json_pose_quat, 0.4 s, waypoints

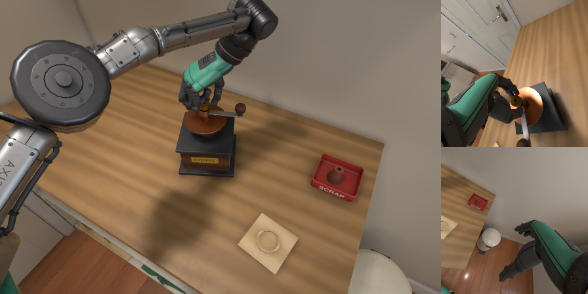R 441 -170 1131, 0 0 -100, 100 0 0, 96, tips 15 -12 123, 21 106 124, 4 106 125, -13 107 122, -28 104 102. L 568 367 1018, 0 0 -100, 80 -59 0, 28, tips 15 -25 124, 23 -68 126, 6 -68 125, -10 -40 66, -22 -39 60. Base. Camera 270 3 1429, 43 46 -78, 70 -71 -3
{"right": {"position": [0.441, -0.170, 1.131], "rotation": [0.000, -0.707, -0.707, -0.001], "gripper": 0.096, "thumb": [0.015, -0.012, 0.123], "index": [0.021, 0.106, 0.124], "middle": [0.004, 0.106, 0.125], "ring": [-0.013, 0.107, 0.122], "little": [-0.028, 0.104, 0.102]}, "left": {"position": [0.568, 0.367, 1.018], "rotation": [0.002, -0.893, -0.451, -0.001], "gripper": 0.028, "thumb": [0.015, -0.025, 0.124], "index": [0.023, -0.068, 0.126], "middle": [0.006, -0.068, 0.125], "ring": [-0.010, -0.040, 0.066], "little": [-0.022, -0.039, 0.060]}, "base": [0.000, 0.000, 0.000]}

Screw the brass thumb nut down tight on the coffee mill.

{"left": {"position": [0.567, 0.368, 1.018], "rotation": [0.002, -0.918, -0.398, 0.000], "gripper": 0.021, "thumb": [0.016, -0.030, 0.123], "index": [0.023, -0.062, 0.126], "middle": [0.006, -0.062, 0.124], "ring": [-0.010, -0.040, 0.065], "little": [-0.021, -0.039, 0.060]}}
